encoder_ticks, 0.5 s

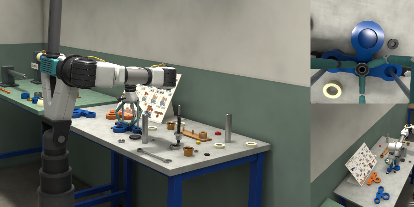R joints 89 9 -96 105 83 -85 26, 490 133 3, 0 0 -100, 33 94 0, 27, tips 0 -20 166, 17 10 166, -17 10 166. Torso joints 285. Base. Camera -831 -1868 644, 58 79 -21, 80 -59 1
3065,2149,958,3242,2987,1081,2344,27,0,-20,166,17,10,166,-17,10,166,285,0,0,2048

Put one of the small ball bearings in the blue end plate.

3063,2148,956,3242,2984,1083,2344,27,0,-21,166,17,10,166,-17,10,166,285,0,0,2048
